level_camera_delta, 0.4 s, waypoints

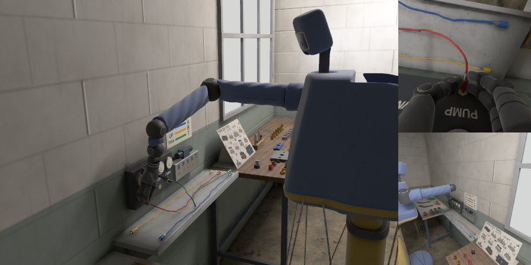R -274 706 1576, -24 96 12, -35 3 -93, 7, tips 0 -15 175, 15 14 177, -15 15 178. Base. Camera 841, -1 24 97, 100 4 0

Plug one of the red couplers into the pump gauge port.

R489497505500500501493t500532482i500476488m500473487 B500500500
